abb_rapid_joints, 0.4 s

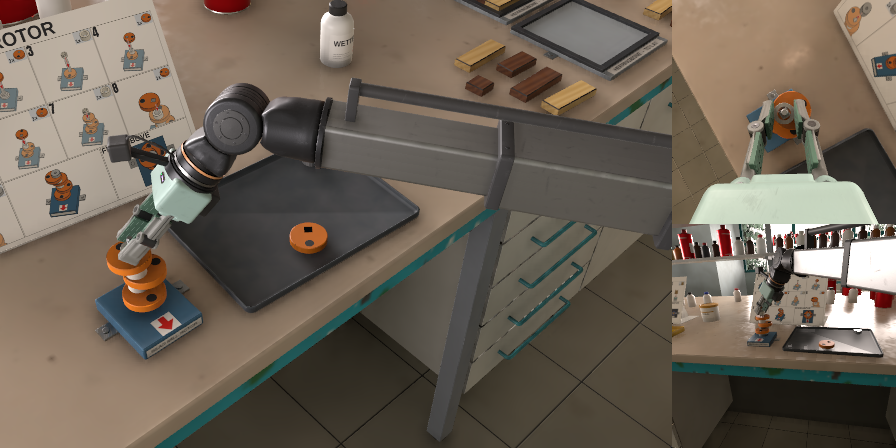R joints 53 93 178 178 17 -57 152, 667 -723 1033, 56 -32 -77, -50 -87 0, 25. Torso joints 669. Base. Camera 994 -50 1746, -53 -50 -69, -72 70 4
MoveAbsJ [53.0,93.4,178.0,178.0,17.4,-57.0,152.1], vmax, fine, tool0;
g_MoveTo 25.0;
Set_torso [668.8];
Set_base [0.0,0.0,0.0];

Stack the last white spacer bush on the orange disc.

MoveAbsJ [53.0,92.8,177.8,177.8,17.5,-56.5,151.9], vmax, fine, tool0;
g_MoveTo 15.4;
Set_base [-0.2,0.0,0.0];
